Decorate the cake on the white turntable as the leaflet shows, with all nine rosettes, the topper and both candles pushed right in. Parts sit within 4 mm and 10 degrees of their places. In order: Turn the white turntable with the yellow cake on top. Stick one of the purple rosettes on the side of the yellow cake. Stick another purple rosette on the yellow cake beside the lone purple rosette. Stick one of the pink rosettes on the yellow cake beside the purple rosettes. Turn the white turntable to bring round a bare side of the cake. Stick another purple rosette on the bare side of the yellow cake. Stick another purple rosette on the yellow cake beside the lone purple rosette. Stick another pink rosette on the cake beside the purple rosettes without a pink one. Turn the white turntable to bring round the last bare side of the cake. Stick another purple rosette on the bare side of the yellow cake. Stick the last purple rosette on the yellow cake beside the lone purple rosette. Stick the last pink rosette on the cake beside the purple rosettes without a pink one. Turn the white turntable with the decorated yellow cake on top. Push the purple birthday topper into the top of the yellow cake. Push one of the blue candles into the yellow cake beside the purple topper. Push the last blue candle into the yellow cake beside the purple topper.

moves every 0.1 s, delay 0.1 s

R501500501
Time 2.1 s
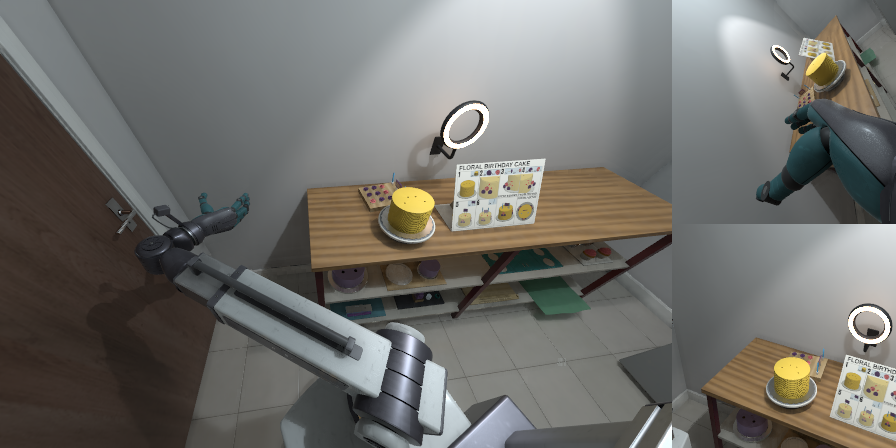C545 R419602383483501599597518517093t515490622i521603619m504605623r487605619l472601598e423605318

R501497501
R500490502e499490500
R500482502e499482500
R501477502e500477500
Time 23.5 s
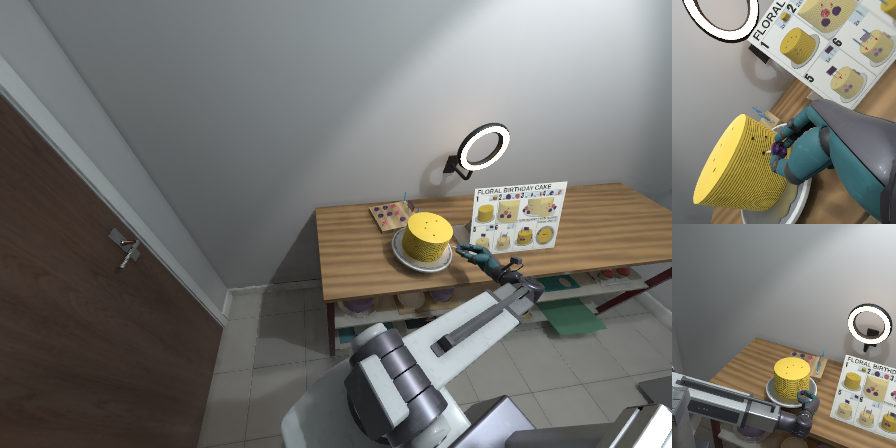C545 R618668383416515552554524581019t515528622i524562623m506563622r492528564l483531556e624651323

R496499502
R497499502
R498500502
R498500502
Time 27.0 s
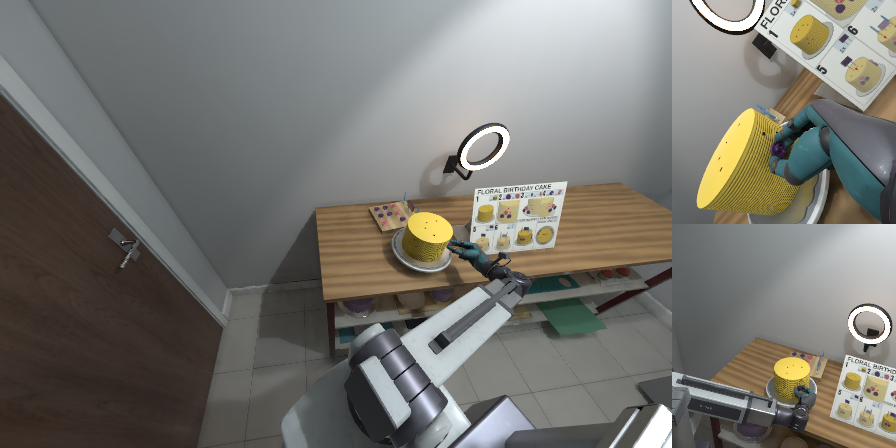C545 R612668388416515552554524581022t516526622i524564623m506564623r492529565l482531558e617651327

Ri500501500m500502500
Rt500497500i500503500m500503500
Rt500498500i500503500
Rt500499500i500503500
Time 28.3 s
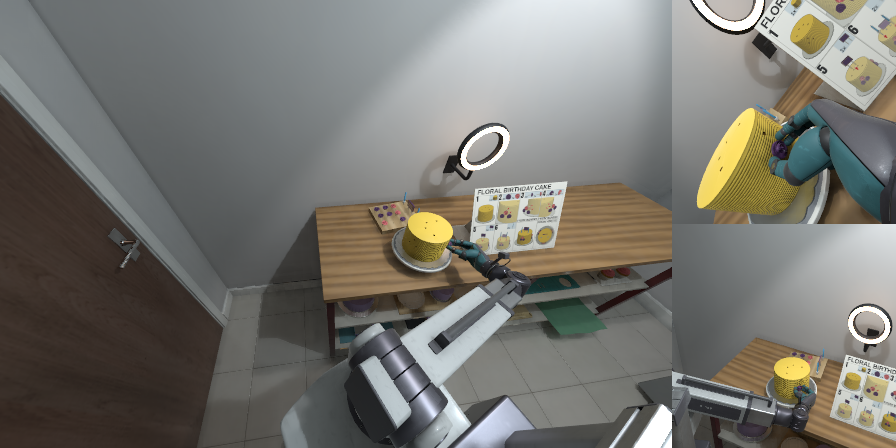C545 R612668388416515552554524581026t516526622i524567623m506568623r492529564l482531557e618651326

R512492496499498494500i500507500r499501506l500500506
R512483502497496488500i500503500m500503500l500501509
R513468514495494482500t500499500r500501503l500501506
R513458526495493479500r500501503l500502504
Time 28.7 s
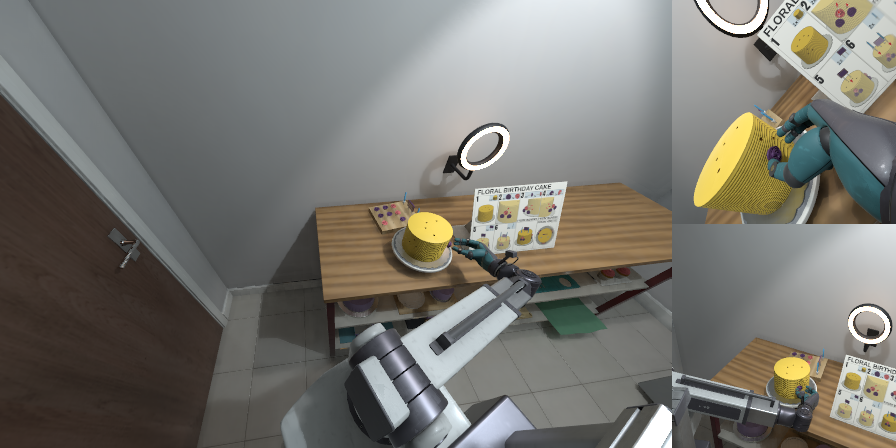C545 R617665387416523549553521582036t515522622i524574623m506572623r492530571l482531563e622646327

R508458539495493477500r500501503l500501502
R501463549494493476500r500501503l500501502
R492474555494493476500
R484484559494492475500r500500502l501500502
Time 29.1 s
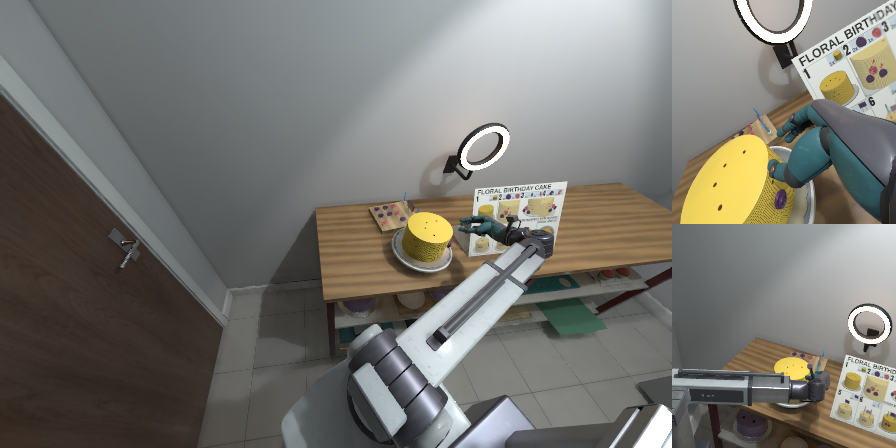C545 R621650401424553537550512586036t515522622i524573623m506573623r492531575l481532567e626623343

R476496558494492474500r500500502l501500503
R470505556495492474500
R465513552495492474500
R462520546494493474500
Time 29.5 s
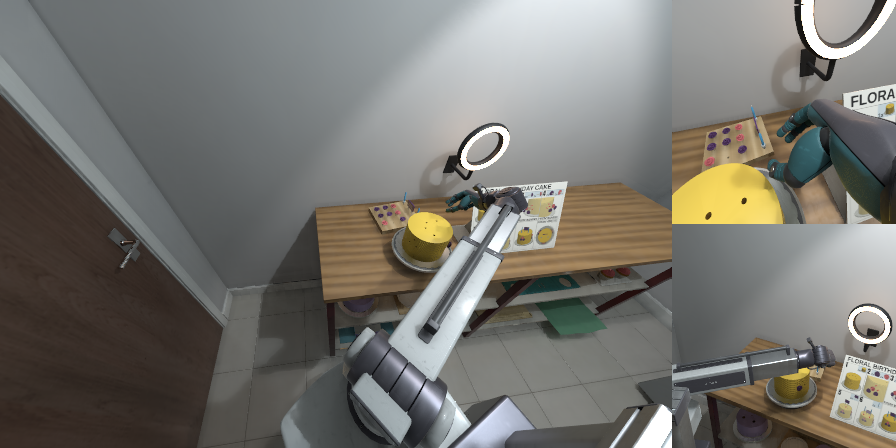C545 R614648425445581522541504591036t515522622i524573623m506573623r492532578l482532570e615610369

R460526540494493474500
R459531536494492474500
R458537530494492474500
R459540524494492474500
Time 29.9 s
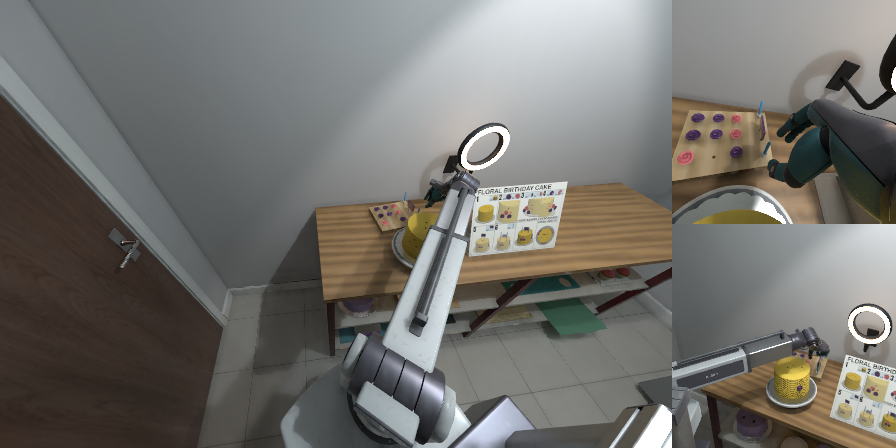C545 R598660444482598507529499596036t515522622i524573623m506573623r492532578l482532570e586615393

R463542517494492476500
R469542512495493478500
R479537507496495483500
R487529503497496488500
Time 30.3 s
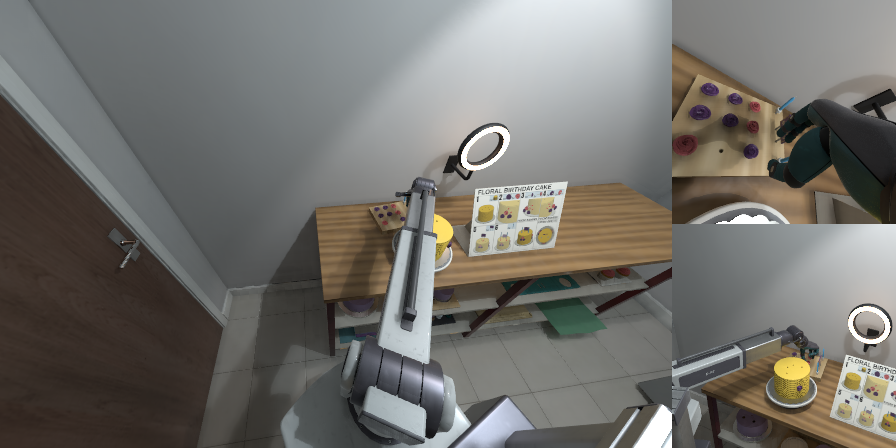C545 R586675450512599499519499598036t515522622i524573623m506573623r492532578l482532570e570625399

R493520501498497492500
R496512500499498495500
R499506500
hold
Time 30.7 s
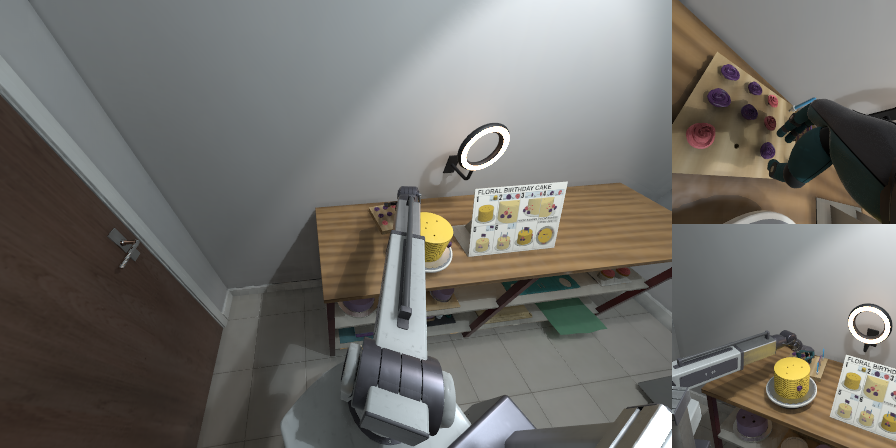C545 R583684451525597496515500599036t515522622i524573623m506573623r492532578l482532570e562633401

hold
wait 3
R500499500
hold
hold
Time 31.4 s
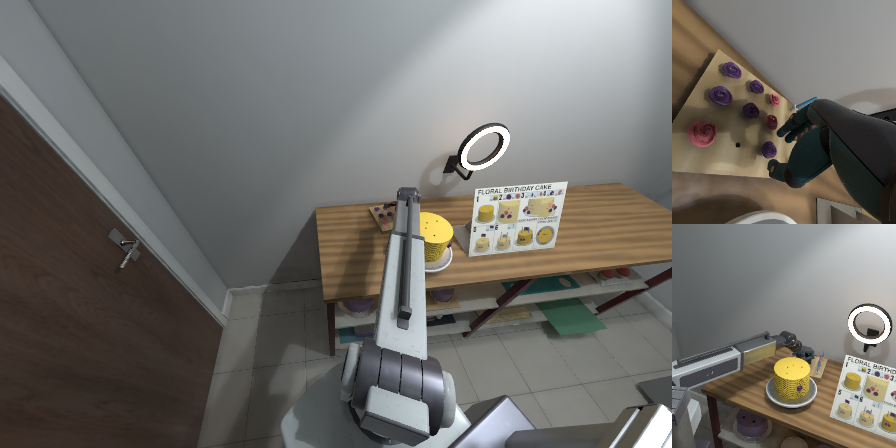C545 R583684451525597496515500599036t515522622i524573623m506573623r492532578l482532570e563633401

hold
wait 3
R499506501t500503500i500494500m500497500
R498512501t500505500i500493500m500495500
R498514501i500492500m500495500
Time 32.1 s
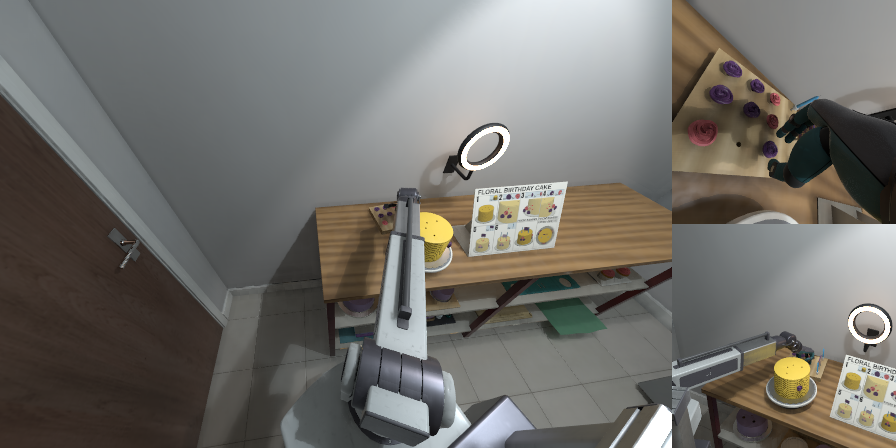C545 R583687451525597496515500599030t516524622i524568623m506571623r492532578l482532570e563635401

R498511501t499504500i500493499m500495500
Rt499504500i500493499m500495500
R499502500t500504500i500495499m500495500
Rt501500500i500501500m500499500
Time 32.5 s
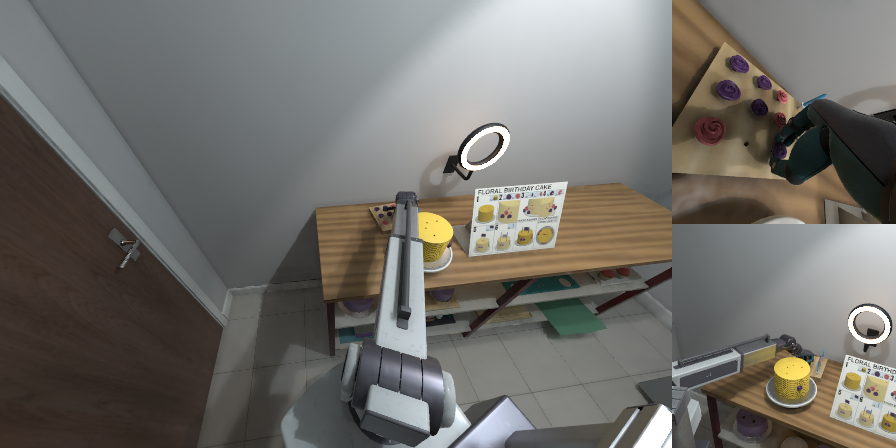C545 R583690451525597496515500599021t515527622i524561623m506565623r492532578l482532570e562638401

Rt501505498i499500500m500498499r500499499
Rt501510497i499497499m500496498r500499496l501499497
hold
R500500501t500507498r500499496l502499496
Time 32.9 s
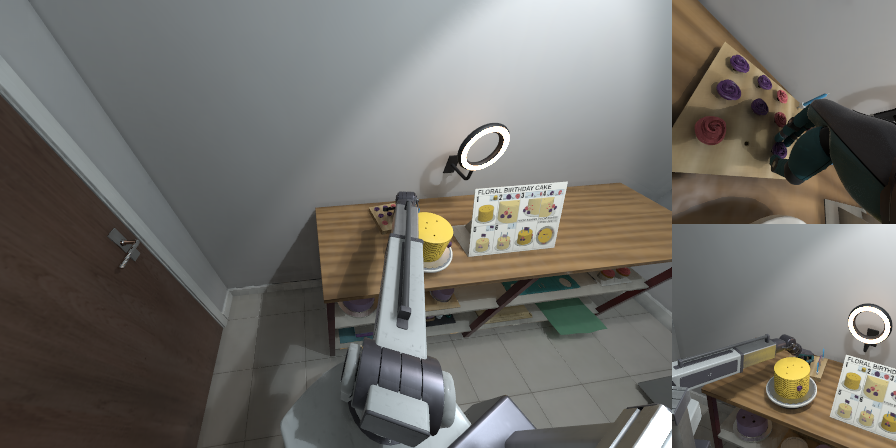C545 R583690451525597496515500599020t515529622i524562623m506565623r492531576l482531568e562638401

Rr500499496l502499496
Rr500499496
Rr500499496l501499496
R499499500r500499496
R499492500
